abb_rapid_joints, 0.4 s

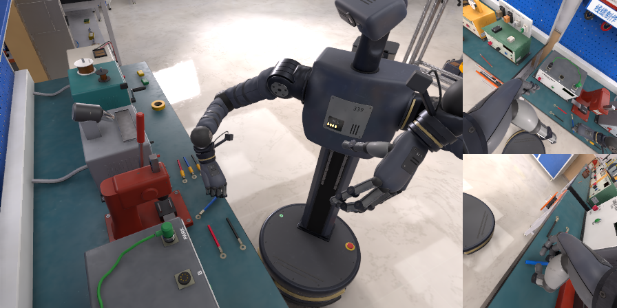R joints -17 52 12 123 73 -79 -43, 358 -334 38, -2 -14 -99, 48 87 -13, 10, tips 17 30 106, 18 64 108, 6 44 74, -10 40 66, -22 39 60. L joints 100 37 -56 99 -86 91 -79, 504 57 478, -16 -74 -66, -89 -18 41, 96, tips 15 12 123, 21 -106 124, 4 -106 125, -13 -107 122, -28 -104 102. Torso joints 697. Camera 952 72 893, -63 -37 -68, -50 87 0
T_ROB_R: MoveAbsJ [-17.1,52.2,12.4,122.6,72.9,-78.5,-43.0], vmax, fine, tool0;
T_ROB_R: g_MoveTo 9.5;
T_ROB_R: Set_thumb [17.2,29.6,106.0];
T_ROB_R: Set_index [17.8,64.5,107.7];
T_ROB_R: Set_middle [6.4,43.7,74.1];
T_ROB_R: Set_ring [-9.8,39.8,65.7];
T_ROB_R: Set_little [-21.5,39.0,59.6];
T_ROB_L: MoveAbsJ [100.0,37.5,-55.7,99.4,-85.5,90.5,-79.3], vmax, fine, tool0;
T_ROB_L: g_MoveTo 96.0;
T_ROB_L: Set_thumb [15.0,12.0,123.1];
T_ROB_L: Set_index [21.1,-105.6,124.2];
T_ROB_L: Set_middle [4.0,-106.2,125.3];
T_ROB_L: Set_ring [-12.6,-106.9,121.5];
T_ROB_L: Set_little [-28.2,-104.4,102.2];
Set_torso [697.4];

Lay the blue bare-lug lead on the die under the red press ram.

T_ROB_R: MoveAbsJ [-24.4,48.7,20.5,121.1,84.2,-74.8,-74.3], vmax, fine, tool0;
T_ROB_R: g_MoveTo 10.0;
T_ROB_R: Set_thumb [17.6,28.9,106.0];
T_ROB_R: Set_index [17.7,64.2,108.1];
T_ROB_R: Set_middle [6.4,43.8,74.3];
T_ROB_R: Set_little [-21.1,39.4,59.3];
T_ROB_L: MoveAbsJ [100.2,37.4,-55.7,99.2,-85.5,90.6,-79.4], vmax, fine, tool0;
Set_torso [696.4];
